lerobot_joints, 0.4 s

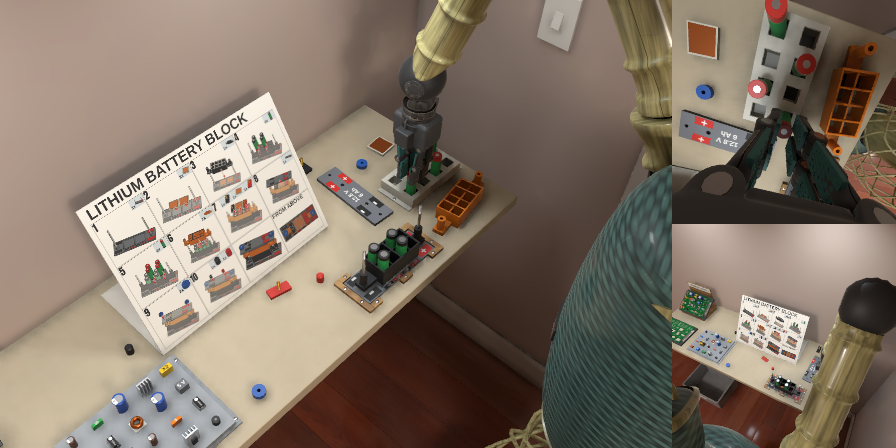R joints 149 12 -10 129 -16 -19 109, 549 -348 937, 0 0 -100, -94 33 0, 17. Torso joints 644. Camera 238 683 1964, 28 -60 -75, -91 -42 0
{"j1.pos": 149.5, "j2.pos": 11.9, "j3.pos": -10.3, "j4.pos": 129.3, "j5.pos": -15.5, "j6.pos": -19.2, "j7.pos": 109.0, "grip.pos": 15, "t1.pos": 643.8}

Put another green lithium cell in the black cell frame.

{"j1.pos": 154.5, "j2.pos": 11.1, "j3.pos": -10.1, "j4.pos": 129.6, "j5.pos": -14.2, "j6.pos": -23.9, "j7.pos": 108.4, "grip.pos": 7, "t1.pos": 643.9}
